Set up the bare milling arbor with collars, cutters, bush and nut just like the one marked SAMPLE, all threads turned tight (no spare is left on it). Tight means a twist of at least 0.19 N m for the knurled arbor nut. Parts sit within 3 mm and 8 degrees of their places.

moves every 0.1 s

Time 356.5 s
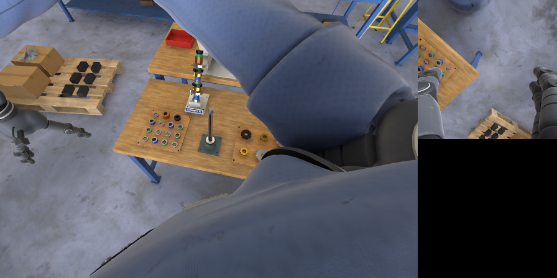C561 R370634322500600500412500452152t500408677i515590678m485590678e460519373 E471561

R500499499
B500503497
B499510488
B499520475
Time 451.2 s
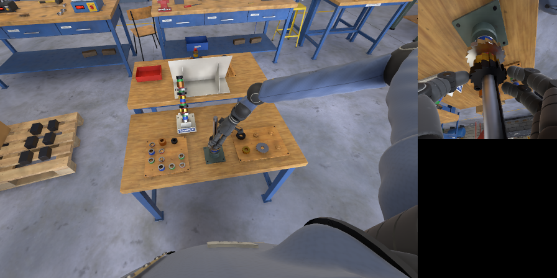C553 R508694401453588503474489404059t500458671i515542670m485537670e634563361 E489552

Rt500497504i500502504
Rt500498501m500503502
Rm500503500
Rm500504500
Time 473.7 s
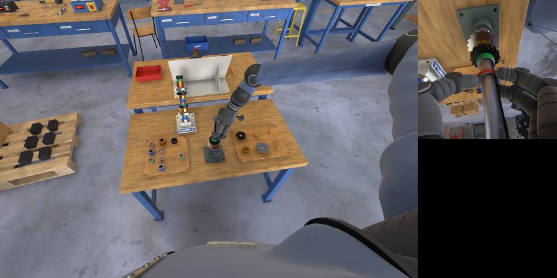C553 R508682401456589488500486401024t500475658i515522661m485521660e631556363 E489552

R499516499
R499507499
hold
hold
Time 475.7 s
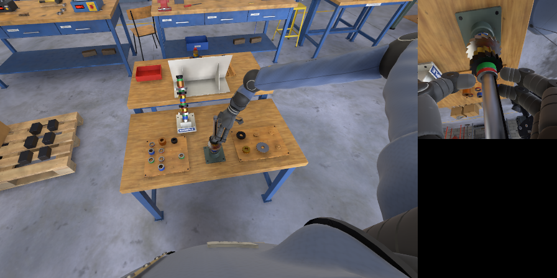C553 R508687401456589488500487401035t500470659i515528660m485528660e630559364 E489552

R515491484501503498500t500496500i500504500m500504500
R518488470501504498500m500504500
R514488458501505497500e522494484
R503491451501506495500i500501500e512495491
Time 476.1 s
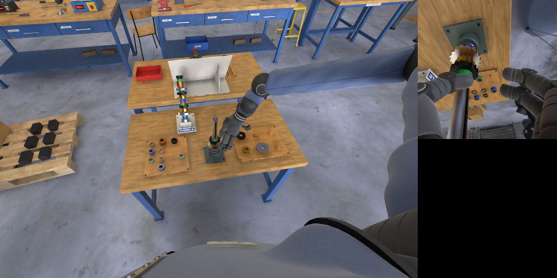C553 R515683386460591493492489401043t500467659i515532660m485532660e639557357 E489552

R491494449500506494500e502499499
R476498453500507494500e485505511
R464500461500507494500e470506522
R457504468500507494500e453507530
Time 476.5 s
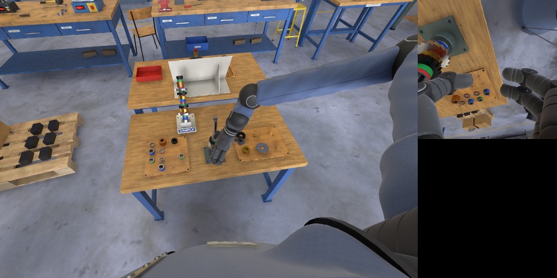C552 R504683368468595498480491402044t500466659i515532660m485532660e633558362 E489552

R452506476500507494500e443509533
R451508482500508493500e439518531
R451508487500508493500e435517528
R450509492500507494500e431511525
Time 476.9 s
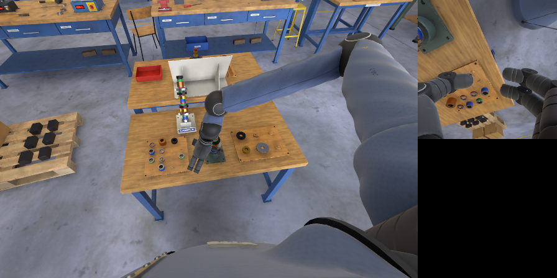C553 R482687361477597501468493406044t500466659i515532660m485532660e605564376 E489552

R450511496500507494500e431509521
R449513499499508493500e428510517
R449515502499508493500e427511512
R450517505500508494500e432511507
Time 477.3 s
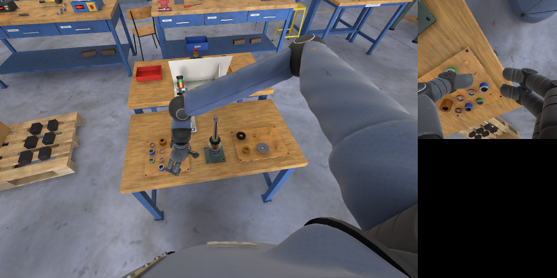C553 R461694362487599501456495410044t500466659i515532660m485532660e573568384 E489552

R450519508500508494500
R453520511500507495500
R455523514500506495500
R460527517500506495500
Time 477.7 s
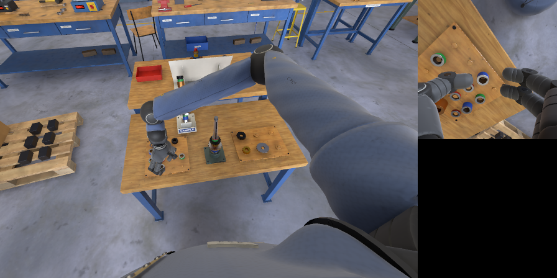C553 R443703367494600501447498415044t500466659i515532660m485532660e545575384 E489552

R465529520500506496500
R475527519500504497500e466514492
R485523516501503498500
R494512509
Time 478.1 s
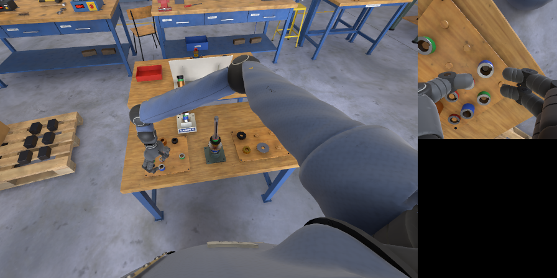C553 R432715375500600499441500419044t500466659i515532660m485532660e529581380 E489552

R499504502
hold
R500499499500500500500
hold
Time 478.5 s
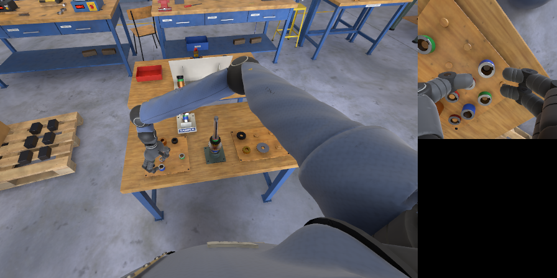C553 R432716376500600500441500419044t500466659i515532660m485532660e528582380 E489552

hold
R500506500
R501515501
R501520500
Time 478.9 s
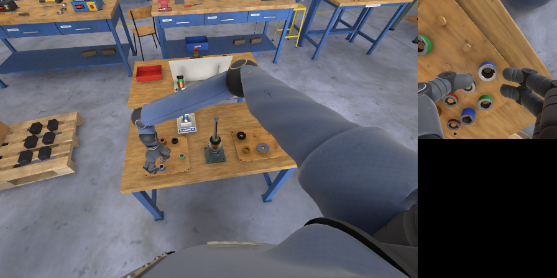C553 R432721377500600500441500419044t500466659i515532660m485532660e528585379 E489552

R500519500t500502500i500498500m500498500
R499516499t500503499m500498499
R499513498t500502500m500498500
R500507499
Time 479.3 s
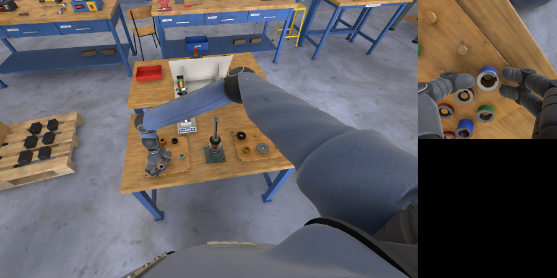C553 R432728376500600500441500419040t500468659i515531660m485530660e527590378 E489552

hold
hold
Rt500502500i500498500m500497500
Rt500510500i500489500m500489500
Rt500511500i500488500m500488500
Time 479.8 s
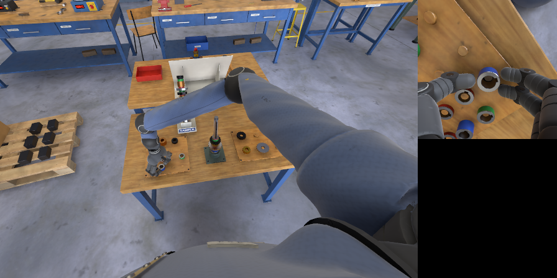C553 R432728377500600500441500419033t500471659i515528660m485527660e527590378 E489552

Rt500503500i500497500m500500499
R499499499t500498499i500501499m500501499
Rt500501497i500499498m500499498
Rt500503497i500497498m500497498
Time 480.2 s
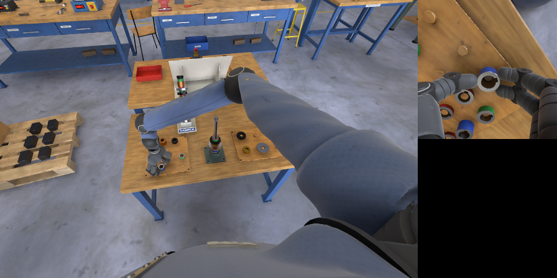C553 R432728377500600500441500419028t500474658i515525660m485524660e527590378 E489552

Rt500502498i500498499m500498499
Rt500504499i500496499m500496499
hold
hold
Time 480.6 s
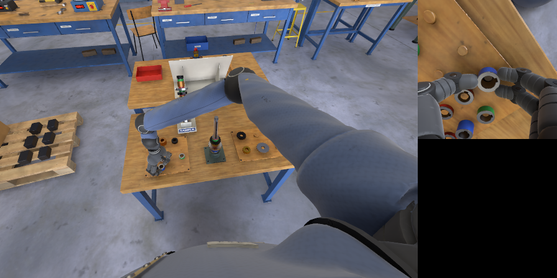C553 R432728377500600500441500419027t500474658i515524660m485523659e527590378 E489552

R500491499t500504499i500496499m500496499
R502482500
R508474503e509482507
R515469506t500505498i500495498m500495498
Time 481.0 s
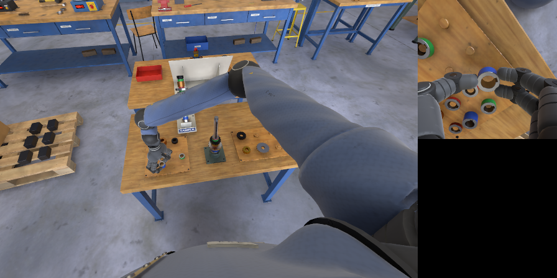C553 R435720378500600500441500419026t500474658i515524660m485523660e530586379 E489552

R522464508500498500500
R526460510500496500500
R529458511500495499500
R530459511499495499500
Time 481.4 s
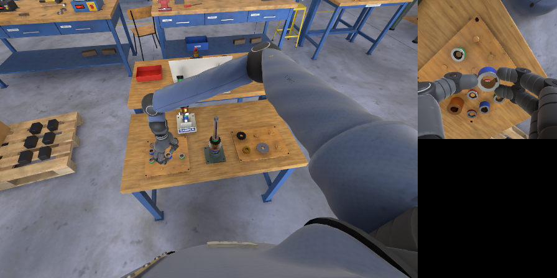C553 R447703382499600501446501416026t500474658i515524660m485522660e543573384 E489552

R529459512499495499500e530468507
R529460512499495499500e530468505
R530461511499494499500e531470503
R531460511500494499500
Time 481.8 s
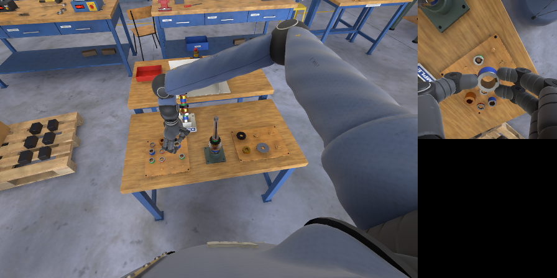C553 R459688387500600500452500412026t500474658i515524660m485522660e558559386 E489552

R531460511500494499500
R530460511499493499500
R531460511499493499500
R531461510499494499500
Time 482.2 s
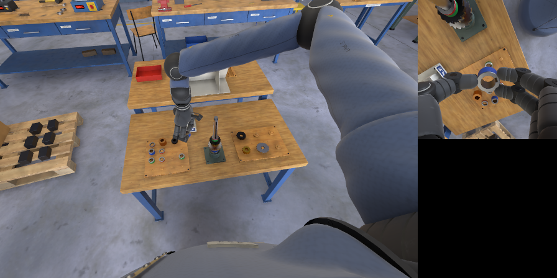C553 R474668393500600500462500408026t500474658i515524660m485522660e573547385 E489552

R532461510500494499500e534472494
R532462510500494499500e534471492
R533462510500494499500
R534464509499494499500e533475489
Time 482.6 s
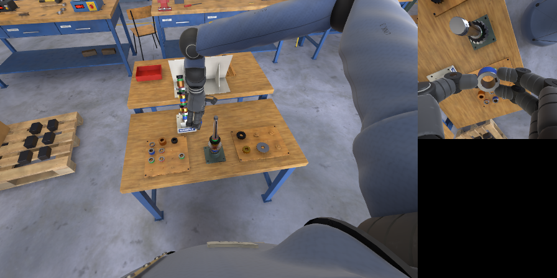C553 R489651398500600500471500404026t500474658i515524660m485522660e588534382 E489552

R534465509499495499500e530462487
R533470508499496499500e527463486
R527477506500497499500e522470487
R520483505e514476490
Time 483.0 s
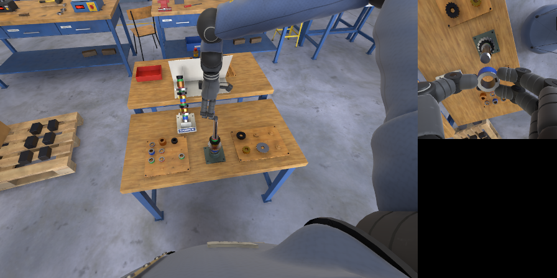C553 R503640401500600500476500403026t500474658i515524660m485522660e600519376 E489552

R510490502e505486495
Re502495498
hold
hold
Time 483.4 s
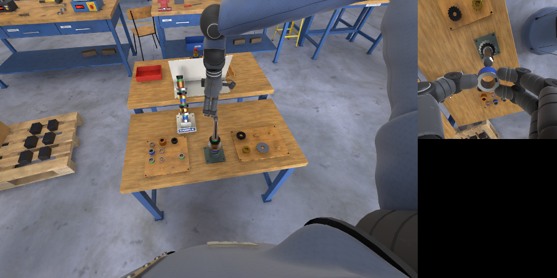C553 R504639402500600500476500403026t500474658i515524660m485522660e601514374 E489552

R504506498499499501500
R509515497499499502500
R509518497
R504515498500500501500
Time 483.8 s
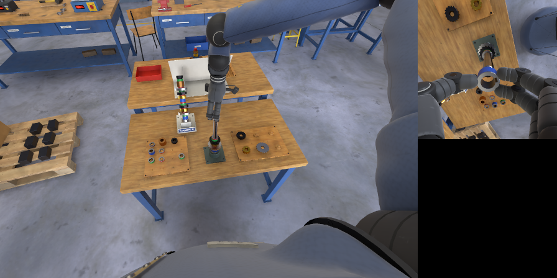C553 R508646401498600499477498403026t500474658i515524660m485522660e604519374 E489552

R500513498
R499513498
R499512499
R499512499500500501500e503509501
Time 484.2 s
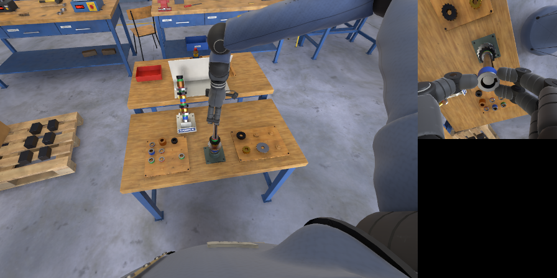C553 R508651401498600498477498403026t500474658i515524660m485522660e605523374 E489552

R500512498500500505500e513512497
R500512498500500509500e527517492
R500513498499500514500e537526487
R500515499499500517500e546531482
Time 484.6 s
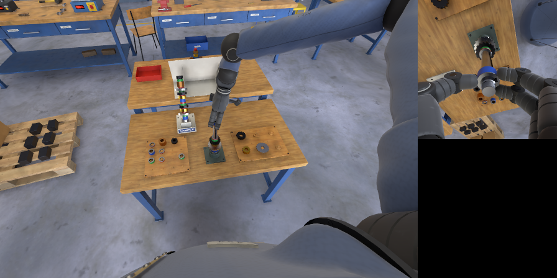C553 R508659401482598497478493403026t500475658i515524660m485522660e614530371 E489552

R500515499499500519500e548533478
R499516499499500520500
R499517499499500520500
R500517499499500518500
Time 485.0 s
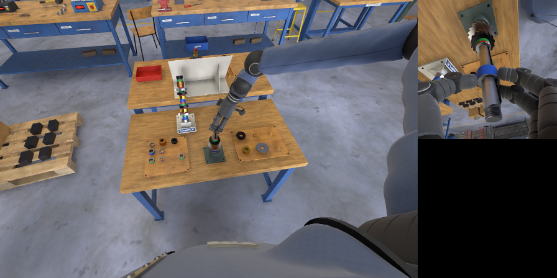C553 R507667401456590495481486403025t500474658i515524660m485521659e632544362 E489552

R500520499499500514500
R499525498499500509500
R498529499500500502500e497518502
R498529499501500497500e487511509
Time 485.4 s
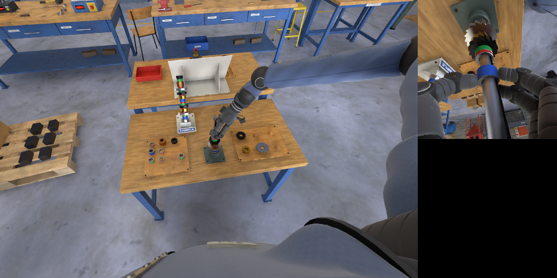C553 R507679401449586494483483403026t500474658i515524660m485521659e636554359 E489552

R498522499501501496500
R499514498501501498500
R499508498
hold
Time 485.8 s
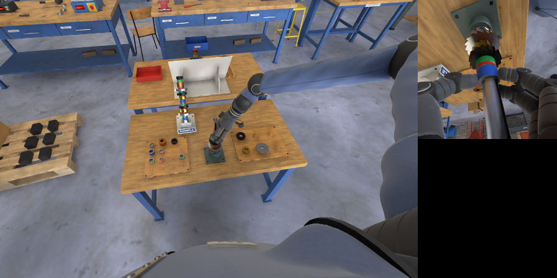C553 R507686401451587495482485403026t500475658i515524660m485521659e634558361 E489552

Rt500504499i500493497
hold
Rt500503499i500495498m500498499
Rt500501500i500498500m500499500
Rt500499500i500501500m500501500
Rt500498500i500502500m500502500
Rt500496500i500504500m500504500
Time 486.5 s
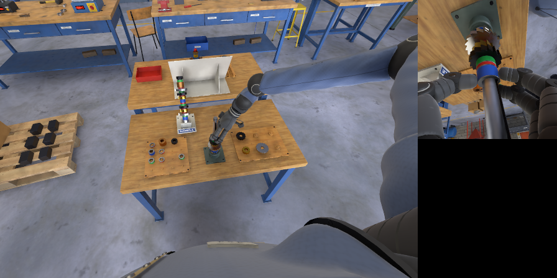C553 R507686401451587495482485403028t500473658i515526660m485522659e634558361 E489552

Rt500495500i500505500m500505500
Ri500505500m500508501
Ri500502500
hold
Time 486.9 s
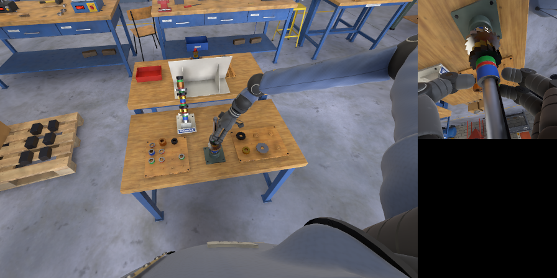C553 R507686401451587495482485403039t500469658i515531660m485529660e634558361 E489552

hold
hold
hold
R511496496500500499500t500497500i500502500m500502500
R524495493500500497500i500503500m500503500
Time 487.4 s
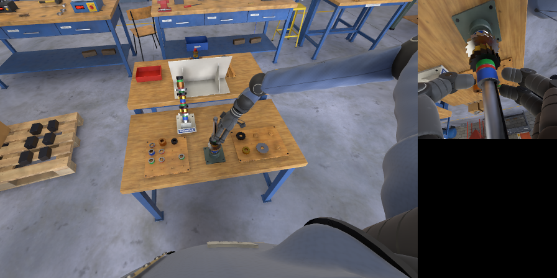C553 R509686401452588495482485403040t500468658i515531660m485530660e635557360 E489552

R535501491501502494500t500493506i500511511m500511511
R543510491501503490500t500490511i500510510e513493491
R544519498501504486500m500507507e502493499
R541527506500504484500t500495506m500502502e491498507
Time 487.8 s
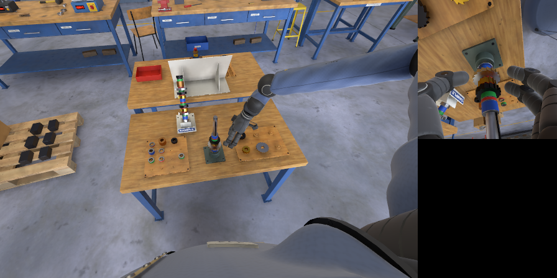C552 R529691399467594499475490404062t500457669i515542670m485541670e640554356 E489552

R539532511500505483500t500496503e484502512
R538534511500505482500t500499500e479506515
R538533508501504483500t500500499e480506514
R536531505501504485500t500503498e487516508
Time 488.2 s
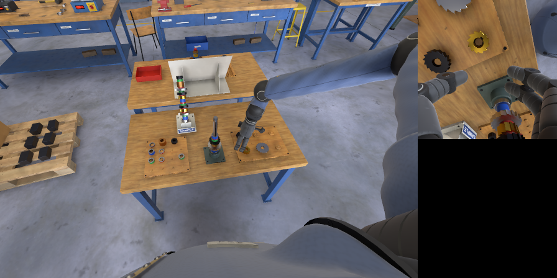C553 R548706403490599500467496406064t500456670i515542670m485542671e634555361 E489552

R531526502501503488500t500502499e494525502
R523520499500502491500
R512510498
R502501500
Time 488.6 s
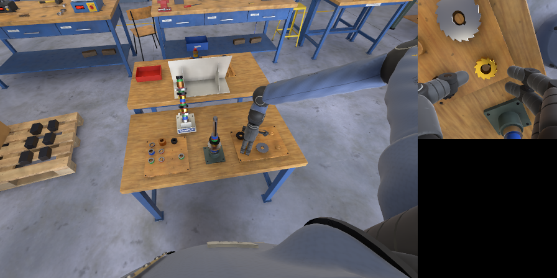C553 R556714403499600499464499407062t500457669i515542670m485542671e632562361 E489552

hold
R499499499
R500500499
R500508499501500499500
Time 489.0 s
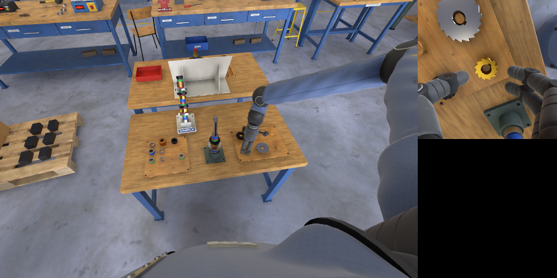C553 R556714403500600500464500407062t500457669i515542670m485542671e632562362 E489552

R501516500
R500519499
R499518500501501500500t500502497i500497496m500497496
R499515499t500502500i500498500m500498500
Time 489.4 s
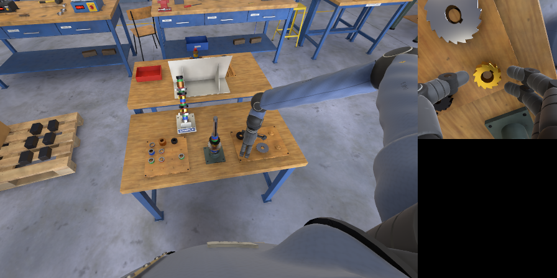C553 R557723403501600500463501407059t500459668i515540668m485540669e630567362 E489552

R500511498t500505499i500496500m500496500
R500505499t500501500i500499500m500499500
Rt500503499i500497498m500497498
Rt500505499i500495498m500495498
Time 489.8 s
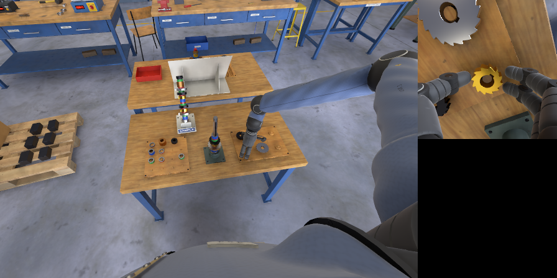C553 R557726403501600501463501407054t500461667i515538668m485538669e629569362 E489552

R499498499t500498499i500499495m500500495
Rt500505493i500492492m500492492
Rt500496500i500492494m500492493
Rt500495502i500491497m500491496
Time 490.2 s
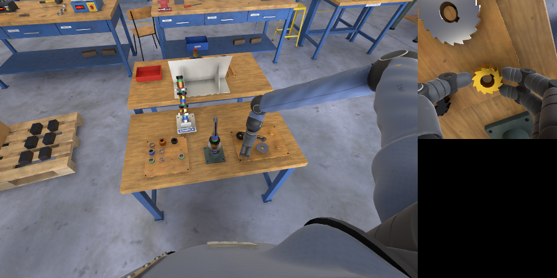C553 R557726403501600501463501407045t500462665i515530661m485529661e629569362 E489552

Rt500496503i500498499m500498499
Rt500503498i500498498m500498499
Rt500508496i500497498m500497498
Rt500510496i500495497m500495497
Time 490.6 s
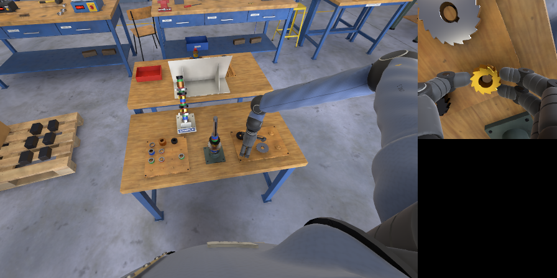C553 R557726403501600501463501407042t500463664i515527660m485527660e629569362 E489552

Rt500507498
Rt500508495i500493498m500493498
hold
hold
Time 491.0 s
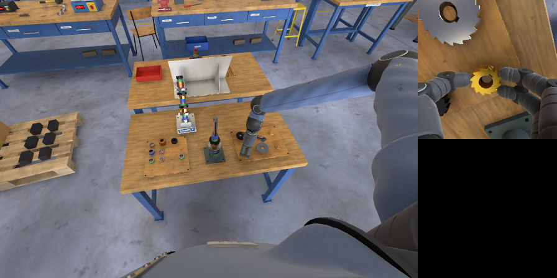C553 R557726403501600501463501407041t500463662i515527660m485527660e629570362 E489552

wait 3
R499497500
hold
hold
R499490499
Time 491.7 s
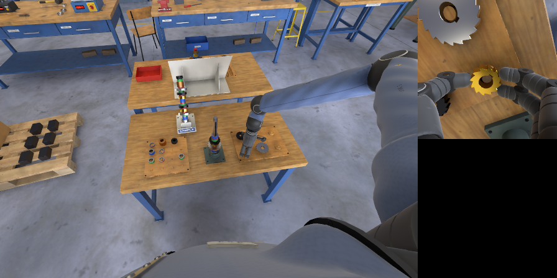C553 R557725403501600501463501407041t500463662i515527660m485527660e629569362 E489552

R499480499e503489500
R496470500500502500500e504484500
R492463499500503500500e505483499
R488456499500504500500t500507498e503481500
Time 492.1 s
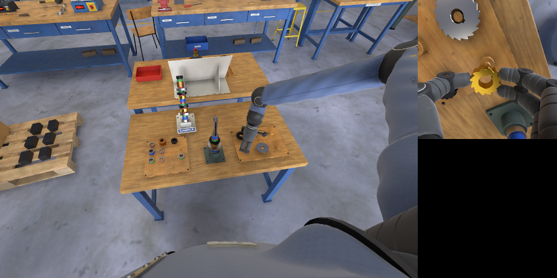C553 R555712403500600501460501408041t500463662i515526660m485527660e632563362 E489552

R484452499499506500500e500479502
R482451499499507499500e496480504
R480450499499507499500e496478504
R479450499499507500500e494478505
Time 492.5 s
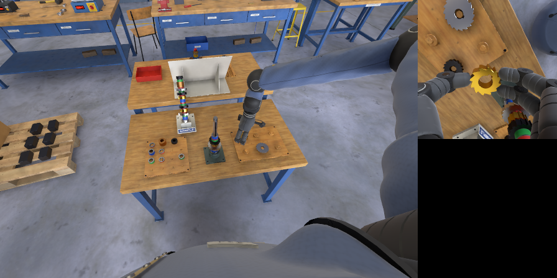C553 R547691404500600501451501413041t500463662i515526660m485526660e632552363 E489552

R479451498499507500500
R479450497500508500500
R480451497500508499500e491477505
R479451497499508499500e489476506
